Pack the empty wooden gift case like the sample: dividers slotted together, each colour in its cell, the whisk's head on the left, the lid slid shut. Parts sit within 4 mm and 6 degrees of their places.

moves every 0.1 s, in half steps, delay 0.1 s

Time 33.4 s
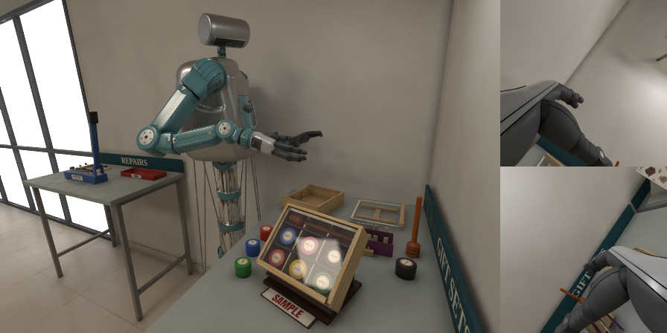C515 R532536439596517521516527405096t515488623i521606624m504606625e412532471 L567549546517495402410539482096t515512623i521394624m504394625e478551626

hold
E510494
E533479
E559462
E573453
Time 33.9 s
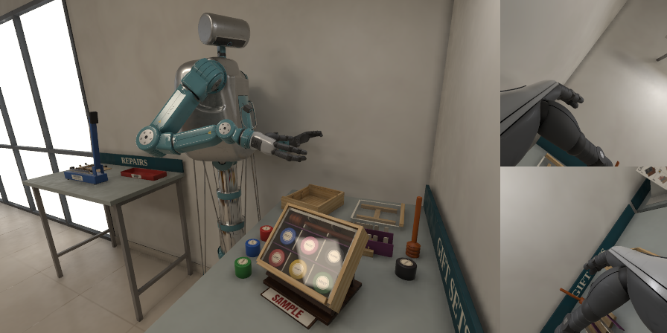C515 R532536439596517521516527405096t515488623i521606624m504606625e412532471 L567549546517495402410539482096t515512623i521394624m504394625e478551626

E564458
E540474
hold
hold
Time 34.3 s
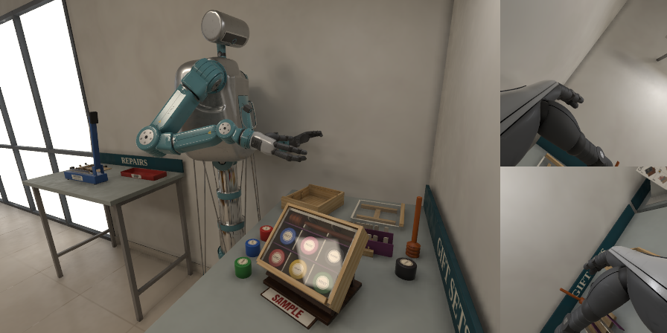C515 R532536439596517521516527405096t515488623i521606624m504606625e412532471 L567549546517495402410539482096t515512623i521394624m504394625e478551626

hold
hold
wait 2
B500498499
B499492495
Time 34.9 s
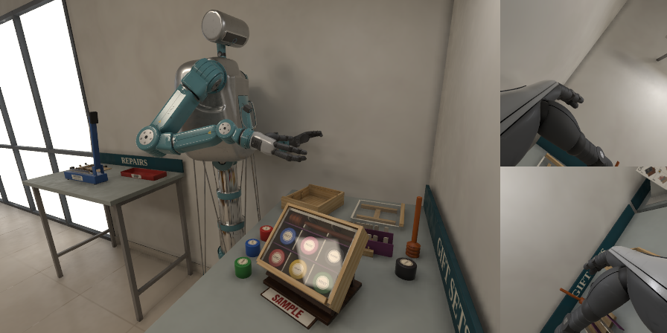C515 R532536439596517521516527405096t515488623i521606624m504606625e412532471 L567549546517495402410539482096t515512623i521394624m504394625e478551626

B498481489
B497469483
B496459478
B495451473
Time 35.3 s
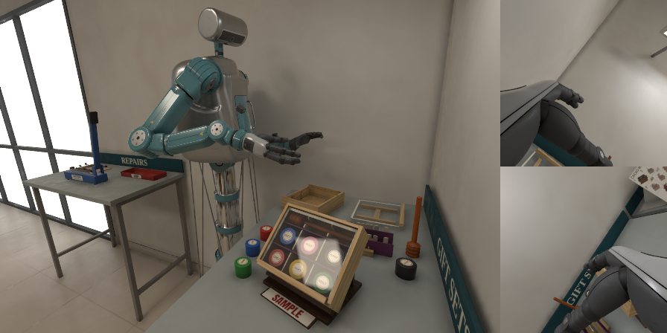C515 R525536428597517517513526404096t515488623i521606624m504606625e408532465 L563550533514495401409539486096t515512623i521394624m504394625e478551619

B494445468
B493440465
B493437464
B493436464
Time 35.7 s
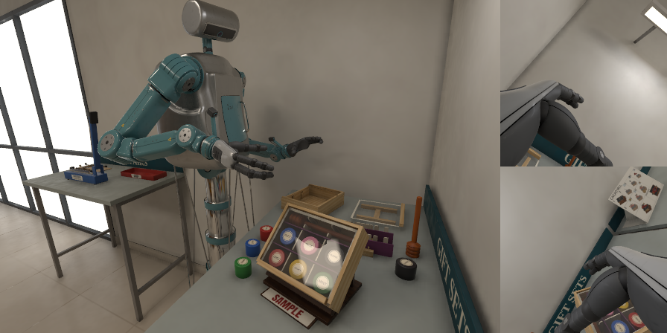C515 R504536398598517508503527404096t515488623i521606624m504606625e392532448 L553550499504495400408539495096t515512623i521394624m504394625e477551594

B493437465
B493441466
B493446469
B494453473
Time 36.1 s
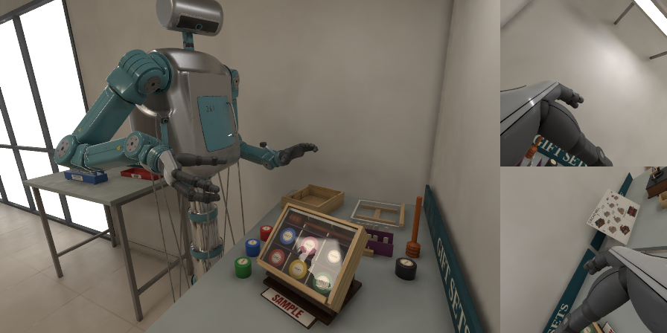C515 R477537369599517497493527404096t515488623i521606624m504606625e371532431 L537549464493495400408539505096t515512623i521394624m504394625e472551567

B496461478
B498470483
B499481489
B499493495
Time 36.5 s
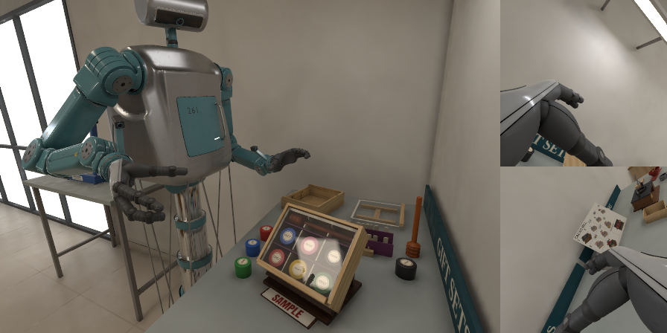C515 R460537353598516491487527405096t515488623i521606624m504606625e357532420 L526549444487496401409539511096t515512623i521394624m504394625e467551549

hold
hold
hold
hold
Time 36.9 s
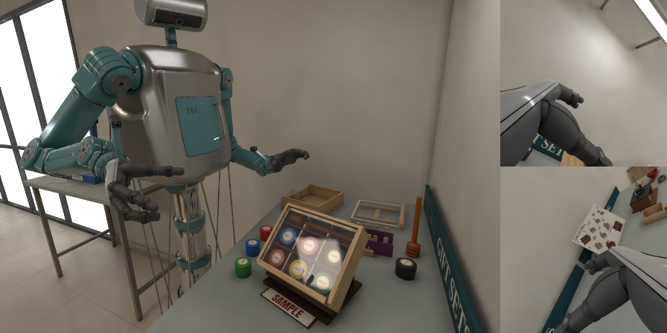C515 R460536353598517490486526405096t515488623i521606624m504606625e356532420 L526549444486495401409539511096t515512623i521394624m504394625e467551547

hold
hold
hold
hold
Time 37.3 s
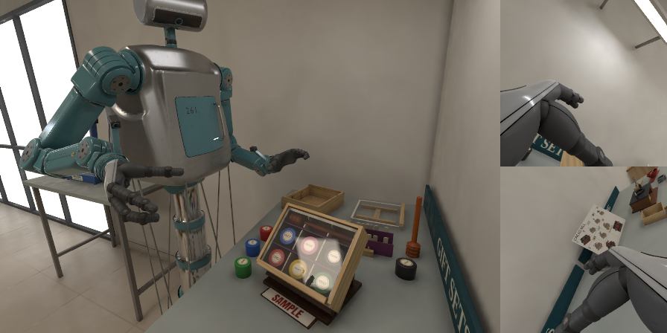C515 R460536353598517490486527405096t515488623i521606624m504606625e356532420 L526549444486495401409539511096t515512623i521394624m504394625e467551547

hold
R500502500 L500502500
R500512500e514524517 L500512500e509510508
R500524500e523546529 L500524500e517522511
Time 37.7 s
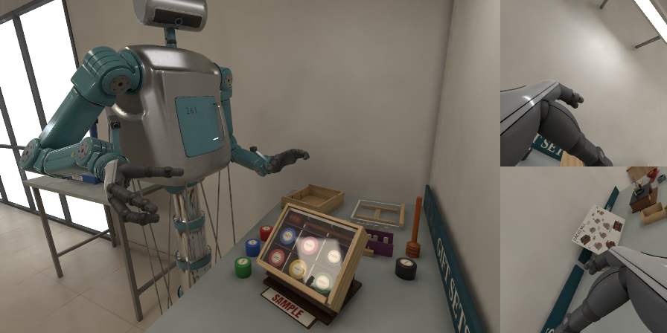C515 R460537353598517490486527405096t515488623i521606624m504606625e356532420 L525550443486495401409539511096t515512623i521394624m504394625e467551547

R500538500e524558530 L502538501e517534511
R500548500e525560529 L500548500e515540507
R500554500e524560528 L500556500e513542506
R500548500e519554518 L500548500e512542505
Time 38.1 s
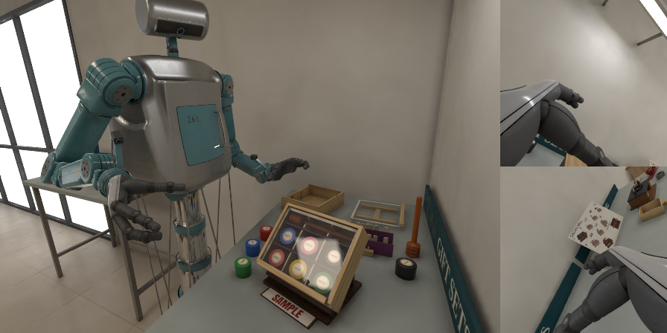C515 R460546353598517490486527405096t515488623i521606624m504606625e360543426 L525559443486495401409539511096t515512623i521394624m504394625e470557549

R500546500e516552516 L500544500e510540506
R500544500e515550513 L500544500e509540505
R500542500e514548512 L500544500e507540504
R500540500e512546510 L500540500e507540504
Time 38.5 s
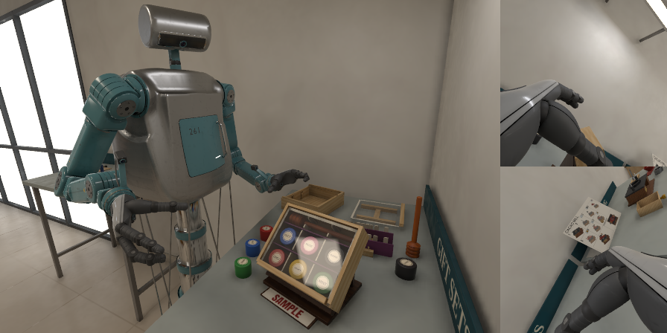C515 R460556353598517490486527405096t515488623i521606624m504606625e364555430 L525569443486495401409539511096t515512623i521394624m504394625e472566550

R500540500e512546510 L500538500e509540505
R500542500e512546510 L500540500e509540505
R500540500e512546510 L500542500e509540505
R500540500e514546512 L500542500e509540505
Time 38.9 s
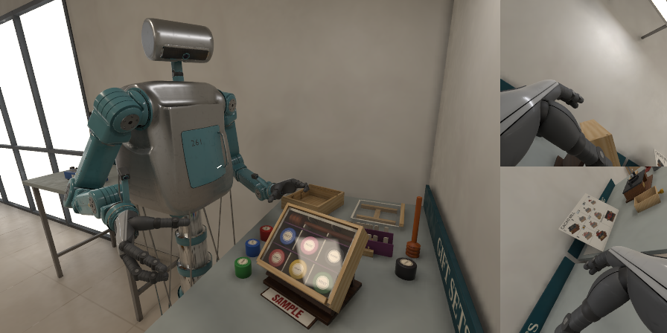C515 R460565353598517490486527405096t515488623i521606624m504606625e367564433 L525578443486495401409539511096t515512623i521394624m504394625e474575551

R500540500e517548511 L500540500e510540506
R500534500e517548511 L500532500e509540508
R500520500e518540510 L500520500e509528508
Re515520510 Le509512505
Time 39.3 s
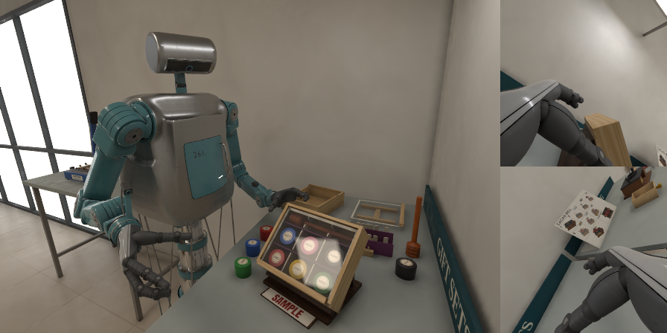C515 R460572353598517490486527405096t515488623i521606624m504606625e370574435 L526585443486495401409539511096t515512623i521394624m504394625e476583553

hold
hold
hold
hold
L507492501506500502500t500499500i500501500m500501500
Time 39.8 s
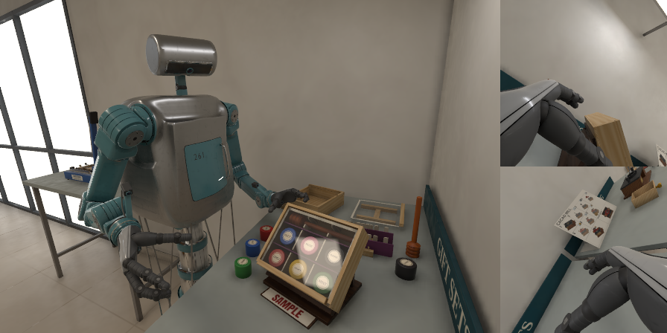C515 R459572353598516490486527405096t515488623i521606624m504606625e372577436 L525586443486495401409539511096t515512623i521394624m504394625e477585553

L516478503512498505500t500494501i500506501m500507500
L529460503519498508500t500489501i500512501m500512500
L539446504527496512500t500486501i500514501m500512500
L545438506531494516500t500487500i500512500m500512500
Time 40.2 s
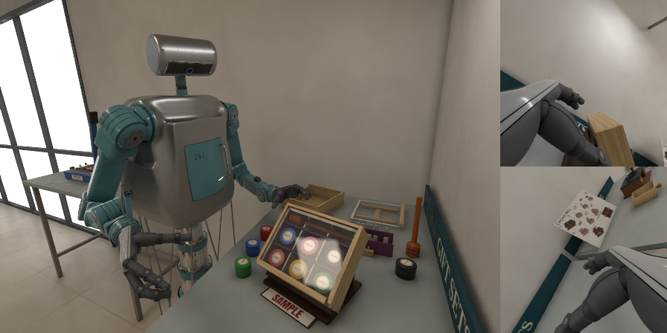C515 R459572353598517490486527405096t515488623i521606624m504606625e372577436 L529581444487503401407535513091t515506624i521401625m504400625e478584556

L546438507533492517500t500488500i500511500m500512500
L546444507533490517500t500488500i500511500m500512500
L545452506533486517500t500486500i500512500m500512500
L546462504531484516500t500488500i500511500m500512500
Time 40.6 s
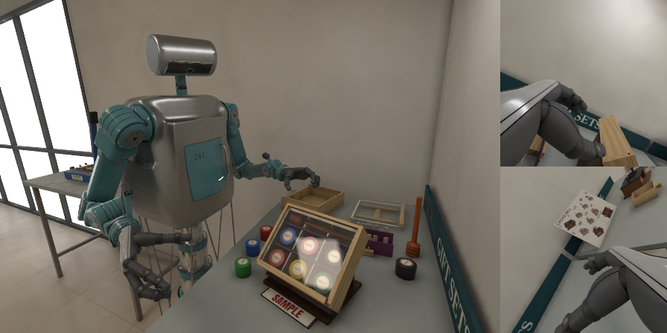C515 R460572353598517490486527405096t515488623i521606624m504606625e372577436 L538569445490524403403520515061t515491624i521416626m504415625e484583556

L546474504531482516500t500490500i500512500m500512500
L545486506528480516500t500491500i500513500m500512500e554500451
L543494505528478516500t500491500i500513500m500512500e551496449
L543500505527476515500t500490500i500506500m500510500
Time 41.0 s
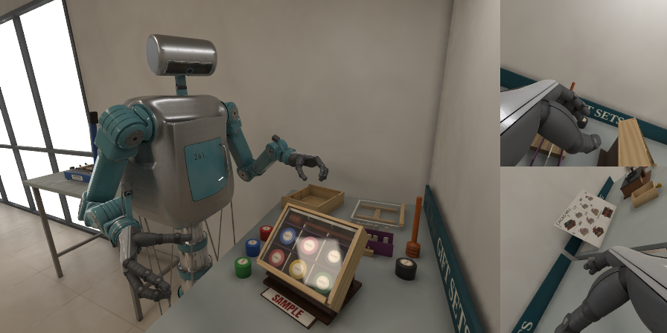C515 R460573353598517490486527405096t515488623i521606624m504606625e372577436 L548564447498544410400507505033t515478624i521431626m504429625e495584546

L543504505528474513500t500491500i500505500m500505500
L541508503527472512500t500496500m500504500
L541506503525472510500t500501500m500501500
L541508503522472511500t500496498i500505498m500503499
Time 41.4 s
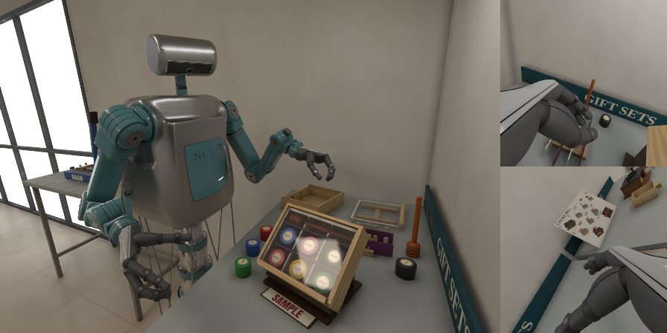C515 R460572353598517490486527405096t515488623i521606624m504606625e372577436 L558565448509561421401497487015t515468625i521439626m504438626e504582534

L541508503521470509500t500498500i500501500m500501500
L539512504520468507500
L539514504520468507500
L537518502519468505500i500499500e529478462
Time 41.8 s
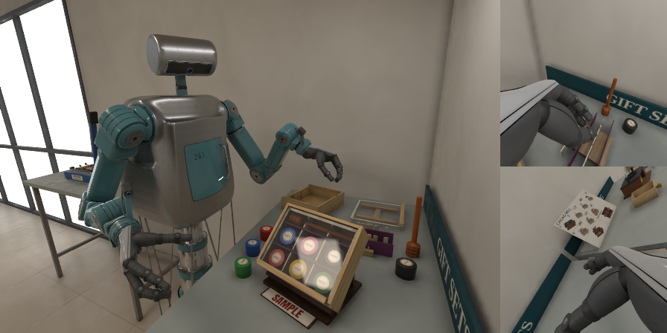C515 R460572353598517490486527405096t515488623i521606624m504606625e372577436 L567567449520573435407494465011t515466624i521441625m504440625e510579522

L538522501517466504500e537472474
L540532502517466501500e528476476
L539542504516466500500e513484469
L537552502516464500500e503490466
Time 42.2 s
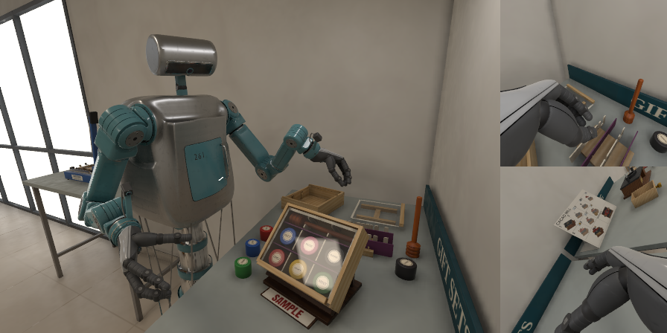C515 R460572353598517490486527405096t515488623i521606624m504606625e372577436 L576572450532581451418497443012t515467625i521440625m504440626e516574515

L536558501514464499500
L536562501513464497500
L536564501513464497500
L537566499514466496500
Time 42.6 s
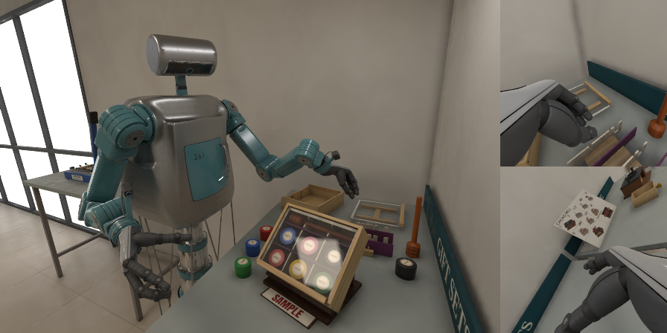C515 R460572353598517490486527405096t515488623i521606624m504606625e372577436 L584584452542585470436505423012t515467625i521440625m504440626e516572507

L534566500512468495500
L527564502509474495500
L519558503505480497500e507474467
L509544502e510482482
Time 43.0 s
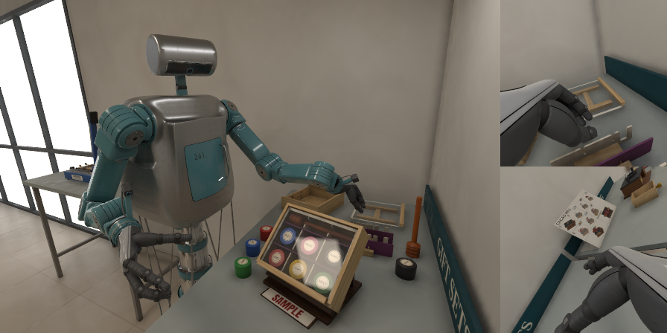C515 R460572353598517490486527405096t515488623i521606624m504606625e372577436 L591598452550586488456514411012t515467625i521440625m504440626e516567496

L504526501500496500500e507490495
L500512500e504498498
hold
hold
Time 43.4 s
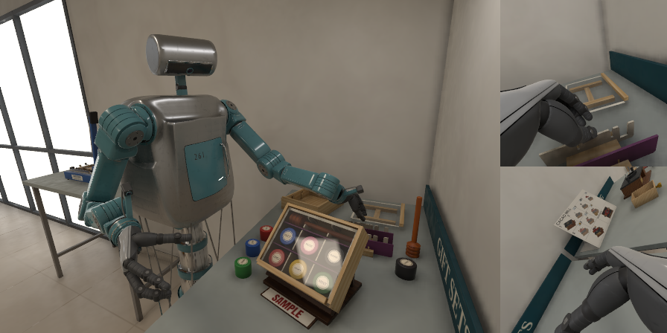C515 R460573353598517490486527405096t515488623i521606624m504606625e372577436 L593605453551585491460515409012t515467625i521440625m504440626e517564494

hold
L498512499
L498522499501500498500e504496495
L498532496e505492494
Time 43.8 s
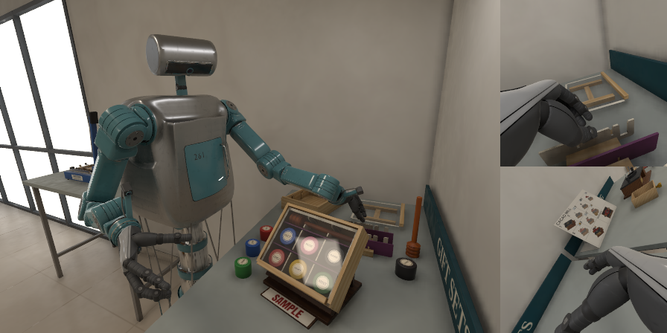C515 R460572353598517490486527405096t515488623i521606624m504606625e372577436 L592606453551585491460515409012t515467625i521440625m504440626e517565494

L500536497e505490491
L500530500e504492493
L500518500e504494495
L500508500e503498497
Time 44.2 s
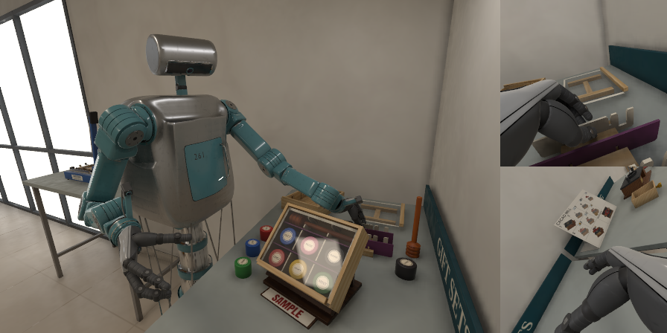C515 R460572353598517490486527405096t515488623i521606624m504606625e372577436 L592613452552585492461516409012t515467625i521440625m504440626e518563492

Le501500498
L500500500
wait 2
Lt500494500i500505500m500506500
hold
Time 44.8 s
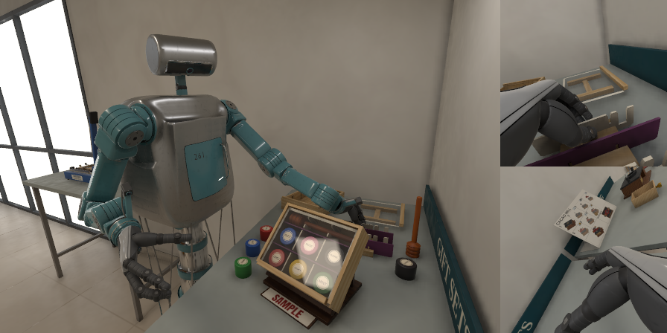C515 R460572353598517490486527405096t515488623i521606624m504606625e372577436 L592613452552585492460515409011t515466625i521440626m504440626e518563492

Lt500494500i500506500m500506500
Lt500494500i500506500m500505500
L500496500t500495498i500504499m500502499
L500486500t501484493i499510495m500506496
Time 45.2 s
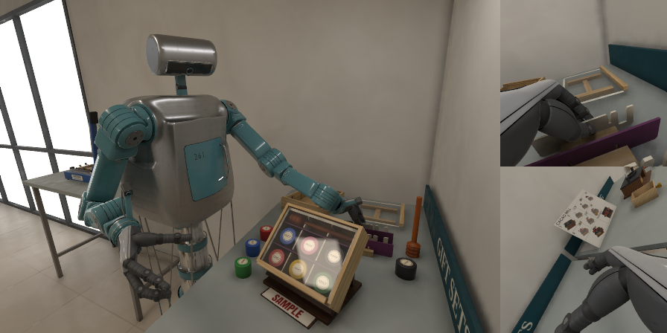C515 R460572353598517490486527405096t515488623i521606624m504606625e372577436 L592613452552585492460515409000t515461625i521446626m504446626e518563492

L500472500t503473486i498516491m501509494
L500454500t504470485i498518491m501510494
L498444509
L492442525500502500500i501519491m500510495
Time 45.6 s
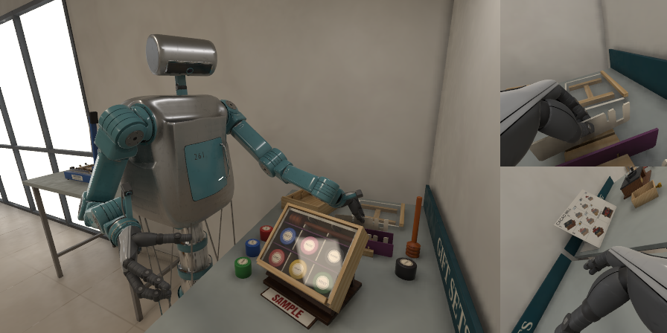C515 R460572353598517490486527405096t515488623i521606624m504606625e372577436 L592606452552585492460515410000t515459624i520447625m505447625e519563494

L487448549500504500500t503472486i497518491
L482458571500508500500i496517492
L477466587502510501500e510530610
L475472596500512500500e505522616
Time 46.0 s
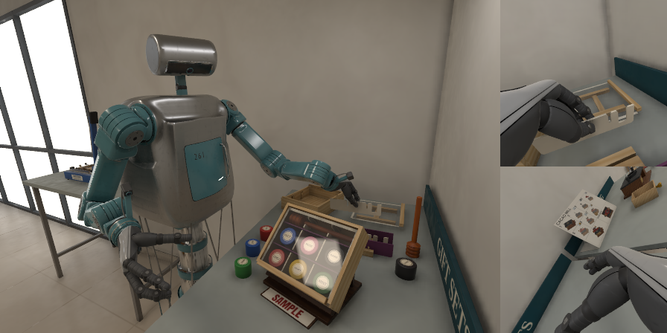C515 R460572353598517490486527405096t515488623i521606624m504606625e372577436 L589596464551585489456515411000t516459624i524448625m504447625e521568508

L473478598500512500500e495516618
L474482600500512500500e488508618
L474486600500512500500e482500618
L475490602500512500500e477490619
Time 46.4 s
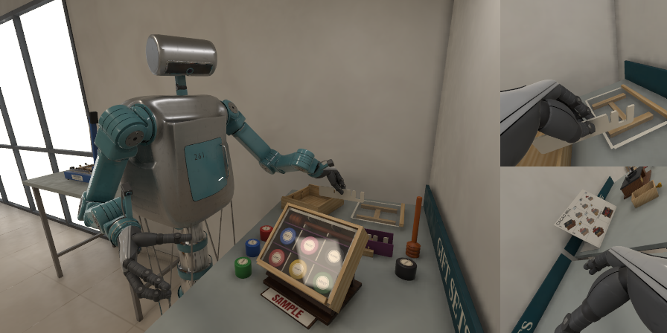C515 R460572353598517490486527405096t515488623i521606624m504606625e372577436 L583591485550585485449515416000t516459624i524448625m504447625e520572533

L474494600502512501500e473480620
L472496602502512501500
L472500602500512500500
L474506600500512500500
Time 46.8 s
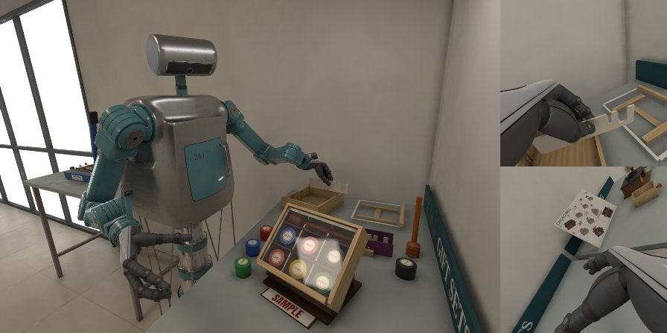C515 R460572353598517490486527405096t515488623i521606624m504606625e372577436 L577590506548585480441515421000t516459624i524448625m504447625e514568559

L477514590500510500500
L481520573500508500500e473428582
L487522547502506501500e486446551
L494520523e492474522
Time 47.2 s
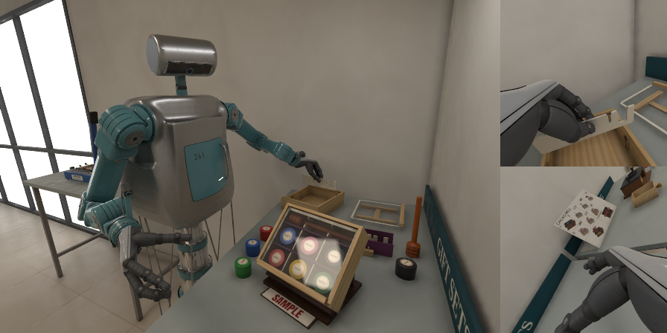C515 R459573353598517490486527405096t515488623i521606624m504606625e372577436 L572593524547585477435515425000t516459624i524448625m504447625e506554582

L498514509
hold
Lt504472486i496517491m501511494
hold
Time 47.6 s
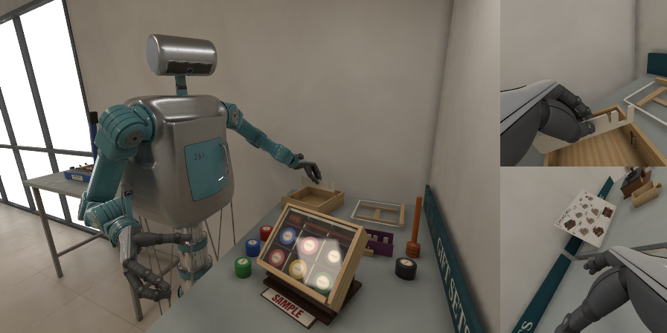C515 R460572353598517490486527405096t515488623i521606624m504606625e372577436 L572595525546586477435515426000t516459624i524448625m504447625e505550584

hold
L500504500499500502500
L502506501496500505500
L502506501495500506500
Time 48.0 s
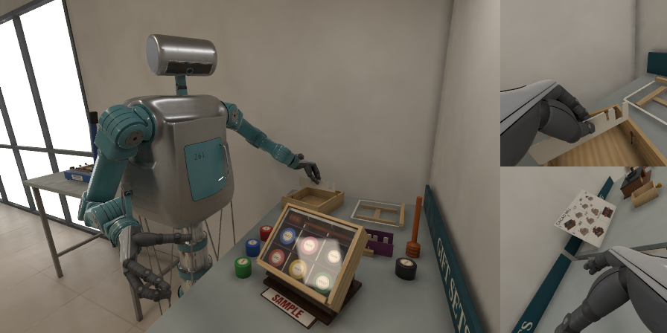C515 R460572353598517490486527405096t515488623i521606624m504606625e372577436 L572596525545586476434514426000t516459624i519447625m504448624e505550584

L500506500495500506500
L499510502
L499512502
L499518502
